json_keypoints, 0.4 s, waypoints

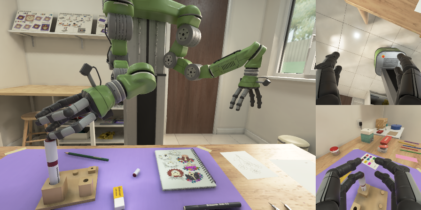R 526 -436 176, 22 -90 -37, -97 -23 -1, 29, tips 19 -22 146, 18 22 146, -18 22 146, -18 -22 146. L 398 349 133, 0 0 -100, 0 -100 0, 126, tips 18 74 147, 18 -74 147, -18 -74 147, -18 74 147. Base. Camera 914 -351 301, -89 39 -23, 40 92 3
{"right": {"points": [499.7, -327.8, 220.3, 549.6, -430.4, 176.0, 502.4, -441.8, 175.6], "thumb": [18.5, -22.4, 146.3], "index": [18.4, 22.1, 146.3], "middle": [-18.4, 22.4, 146.4], "ring": [-18.4, -21.8, 145.8]}, "left": {"points": [398.5, 349.0, 252.6, 398.2, 276.1, 132.5, 398.5, 422.2, 132.8], "thumb": [18.4, 74.0, 146.6], "index": [18.4, -74.1, 146.5], "middle": [-18.4, -74.1, 146.5], "ring": [-18.4, 74.1, 146.5]}, "base": [0.0, 0.0, 0.000]}

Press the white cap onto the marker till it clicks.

{"right": {"points": [498.3, -327.3, 206.8, 547.9, -429.7, 161.5, 500.5, -441.1, 161.5], "thumb": [18.5, -22.0, 146.0], "index": [18.4, 21.9, 146.0], "middle": [-18.4, 23.4, 146.3], "ring": [-18.4, -22.6, 146.3]}, "left": {"points": [398.0, 349.4, 252.7, 397.9, 276.6, 132.6, 398.1, 422.7, 132.9]}, "base": [0.0, 0.1, 0.000]}
